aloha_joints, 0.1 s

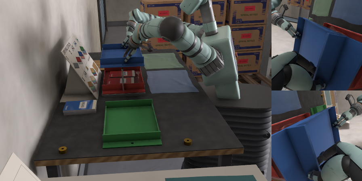R joints 91 63 -50 90 137 -79 -52, 604 -124 1003, 48 17 -86, -34 94 0, 0, tips 12 32 104, 18 45 105, 1 45 105. L joints -24 136 55 122 106 -38 3, 503 153 1004, 48 17 -86, -34 94 0, 0, tips 12 -33 104, 18 -45 106, 2 -45 105. Torso joints 139. Base. Camera 39 1508 1444, 27 -88 -39, -96 -28 -3
[-0.412, 2.377, 0.953, 2.136, 1.852, -0.655, 0.059, 0.00, 0.012, -0.033, 0.104, 0.018, -0.045, 0.106, 0.002, -0.045, 0.105, 1.593, 1.107, -0.867, 1.564, 2.385, -1.377, -0.904, 0.00, 0.012, 0.032, 0.104, 0.018, 0.045, 0.105, 0.001, 0.045, 0.105, 0.139, 0.000, 0.000, 0.000]

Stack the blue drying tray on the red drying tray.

[-0.414, 2.378, 0.946, 2.145, 1.828, -0.646, 0.075, 0.00, 0.017, -0.063, 0.087, 0.016, -0.021, 0.092, 0.004, -0.035, 0.099, 1.586, 1.107, -0.866, 1.569, 2.376, -1.369, -0.907, 0.00, 0.016, 0.061, 0.088, 0.016, 0.025, 0.094, 0.004, 0.032, 0.098, 0.140, 0.000, 0.000, 0.000]
